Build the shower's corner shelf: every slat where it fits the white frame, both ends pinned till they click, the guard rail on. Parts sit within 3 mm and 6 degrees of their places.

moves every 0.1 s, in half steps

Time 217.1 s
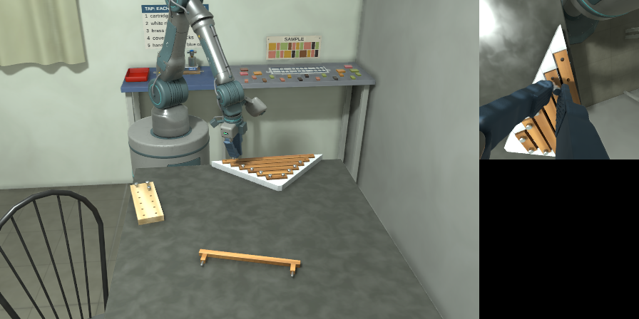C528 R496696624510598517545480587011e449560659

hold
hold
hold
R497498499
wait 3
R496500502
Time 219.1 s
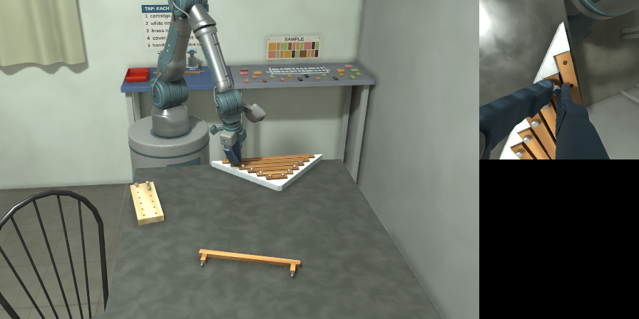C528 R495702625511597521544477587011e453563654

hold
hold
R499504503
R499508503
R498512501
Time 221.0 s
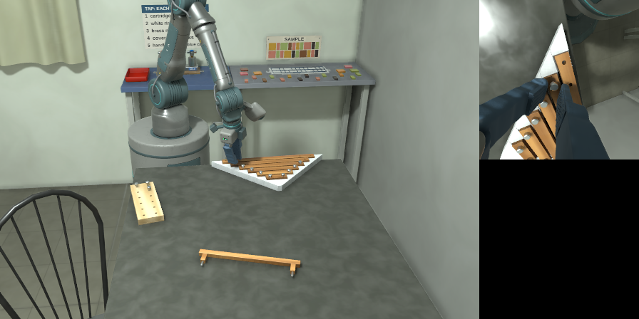C528 R495700625510598518544479587019e452562656

R495480494495500503500
R495486489495500503500
R495496489
R493502490496500500500
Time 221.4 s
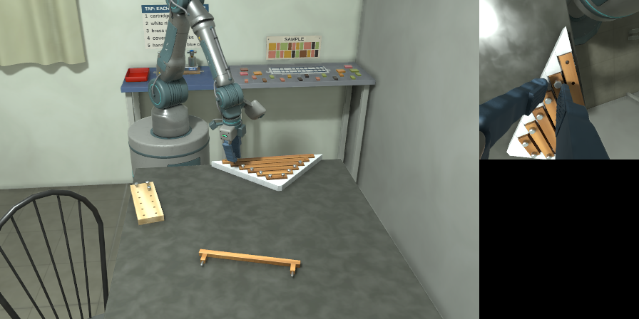C528 R494699623509598515545482588019e450561658

R495510494
R497512499
R499514503
R500514504
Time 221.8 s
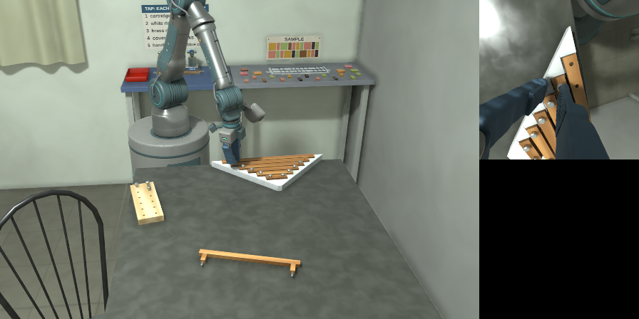C528 R494701622509599514545483588019e451562656

R498514505
R498516505
R498516505
R497512504
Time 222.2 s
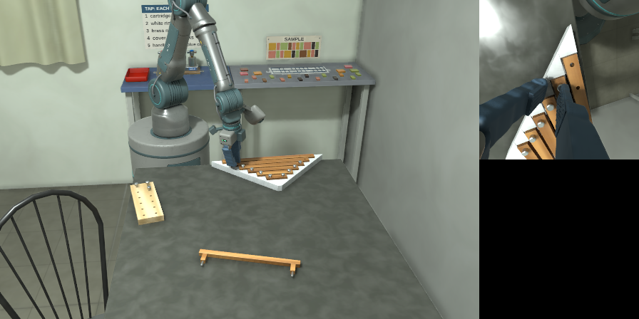C528 R494703622509599514545483588019e452562655

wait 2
R496502504
R492494502
R479482495501498502500
R464472482500496500500
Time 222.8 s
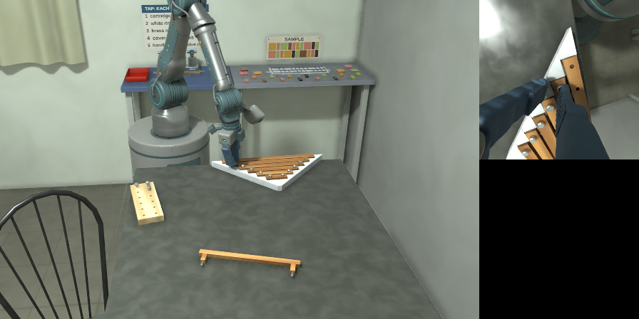C528 R493702622508599515544483588019e451562656

R445468467502494499500
R425474457502492499500
R410480447502490499500
R404486443502490499500
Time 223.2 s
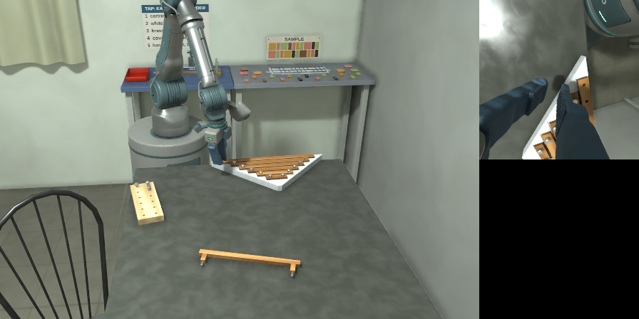C528 R479697614509598516540482590019e443560656

R401490442503490501500
R400492443503490501500
R401494440503490501500
R401498440503490501500
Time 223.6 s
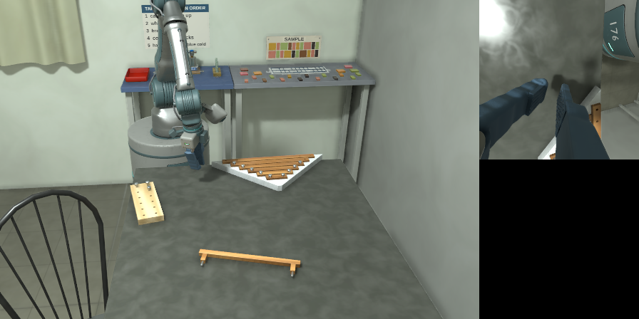C528 R460696602509598519533479592019e436561650

R401504440503488501500
R400508443501488502500
R401510442501490502500
R404508443502490504500
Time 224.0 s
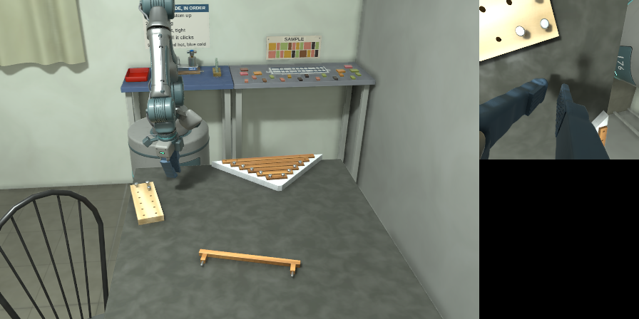C528 R442697592508597521527478594019e429564641

R413508447504490503500
R424506455501492502500
R446506469501494502500
R466502481
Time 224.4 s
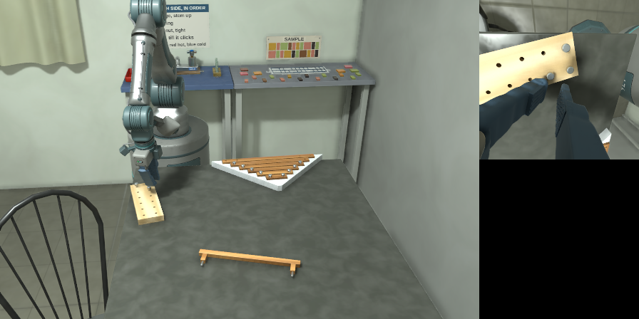C528 R424699581506597523521476595019e423569633

R485500492
R495498498
hold
hold
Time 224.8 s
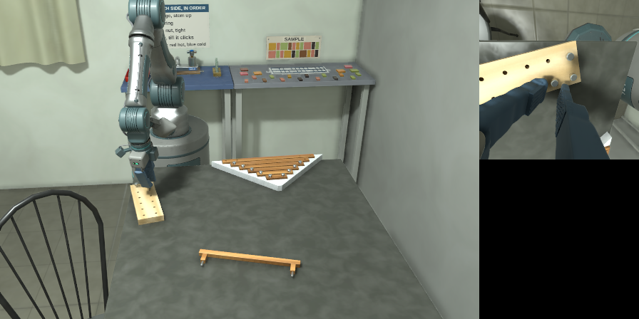C528 R422699580506597524521476595019e422569632

hold
hold
R502496504
hold
hold
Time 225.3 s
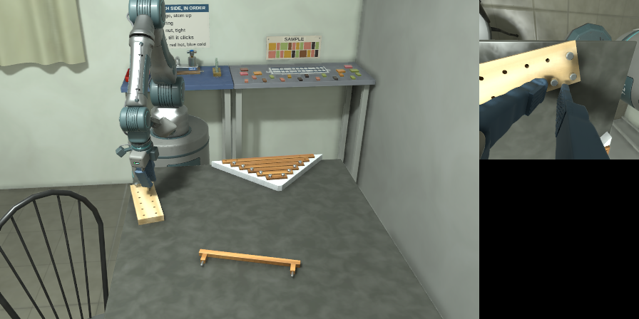C528 R423699580505597523521476595019e423569632

R501498502
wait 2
R502506504
R503518505
R501530506
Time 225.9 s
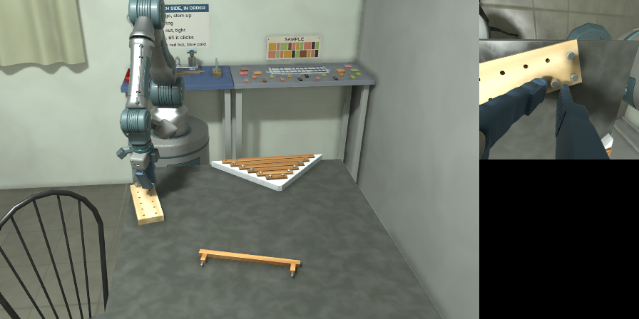C528 R423701580505597523521476595019e423570631

R501536506
R500530504
R501518502
hold
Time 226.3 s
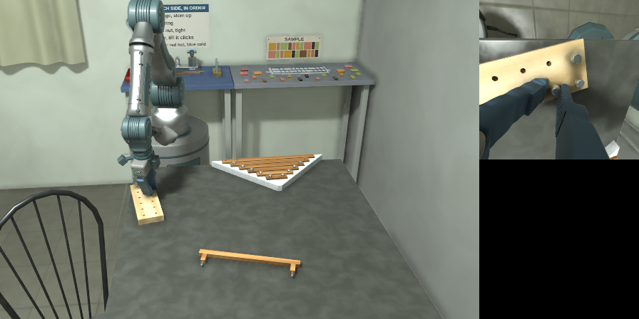C528 R423707581505597524521476595019e422572628

R501500502
R501498502500500500481
hold
hold
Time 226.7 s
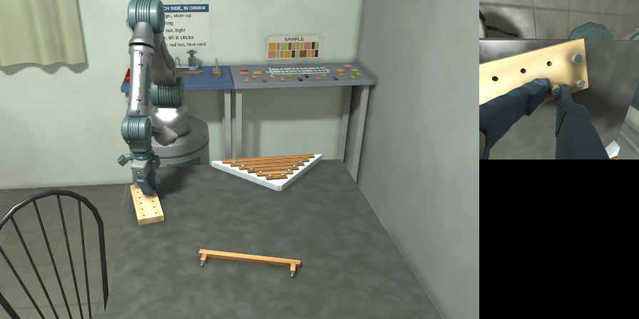C528 R423707580505597524521476595013e422573628

hold
hold
hold
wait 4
R501492502
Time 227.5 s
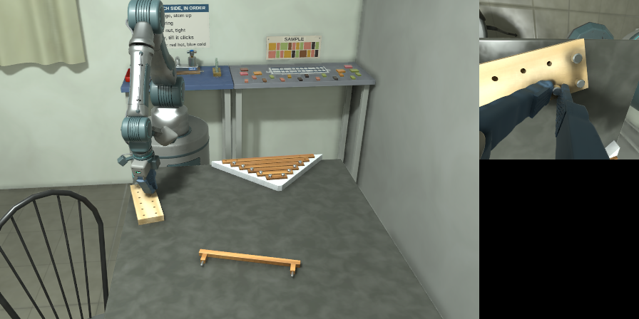C528 R423707581505597524521476595011e422573627

R502482504
R502468504
R504456504
R518450509500498500500
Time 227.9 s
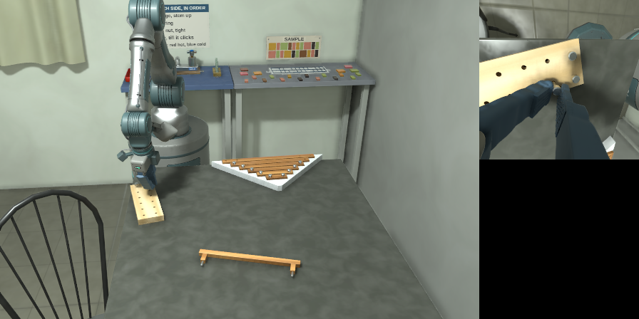C528 R423703581505597523521476595011e423570631

R535454516
R563466527498496501500
R585478536497494499500
R604486542499494498500
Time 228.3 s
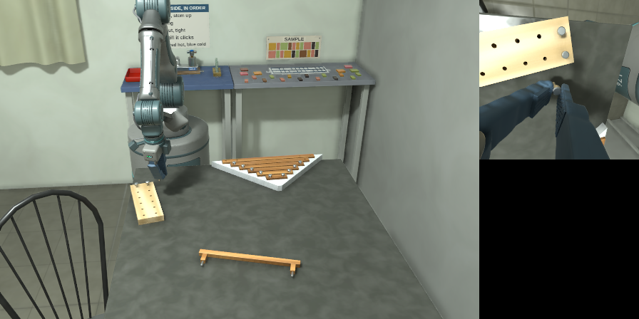C528 R434695585504597523518477596011e428566638

R610490545499494498500
R613492546499494498500
R614492548499494498500
R614492548501496497500
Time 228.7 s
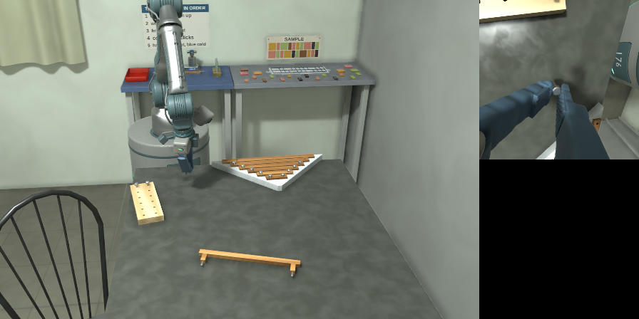C528 R456694594503598522514478597011e437564644

R615494545499494498500
R615494545499494498500
R615494545499494498500
R615494545501494497500
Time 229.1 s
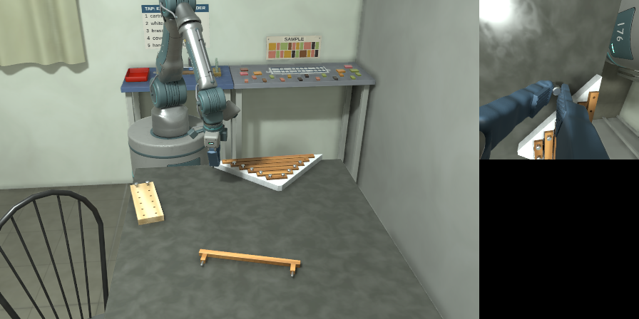C528 R479693603502598521510479597011e446563649

R615496545501494497500
R615498545501494497500
R615500545498494496500
R613504546498494496500
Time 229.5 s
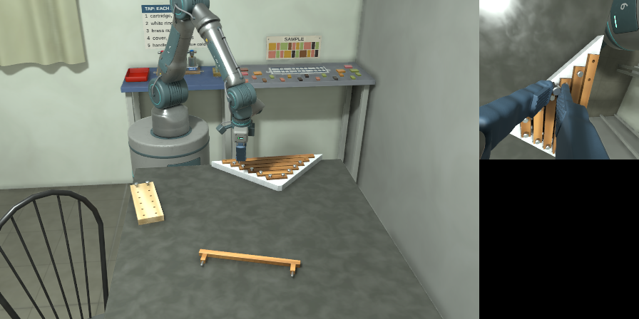C528 R499692610501598522506478597011e456565651

R613504546499496498500
R614506544499496498500
R614506544501494497500
R614506544501494497500
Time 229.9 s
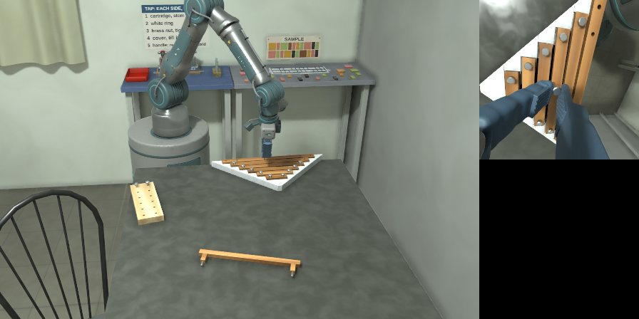C528 R525694621500598520502480598011e468569652

R614504544499494498500
R614504544498494496500
R610506545498494496500
R601504541501494497500
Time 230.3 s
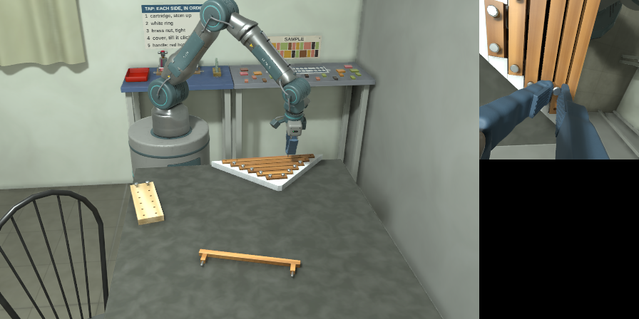C528 R548695629500598520498480598011e481576655

R589504534
R564502524501496497500
R539500516
R517498507
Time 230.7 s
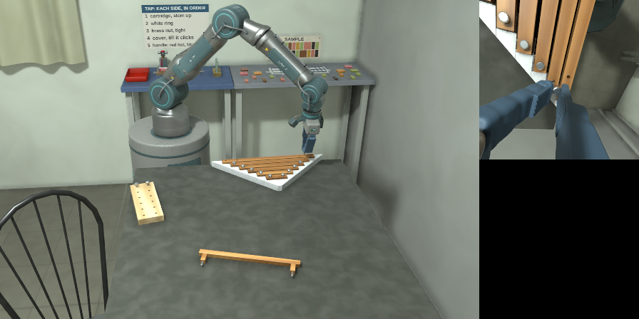C528 R562696635500598520495480598011e489582656

hold
hold
hold
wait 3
R496496500
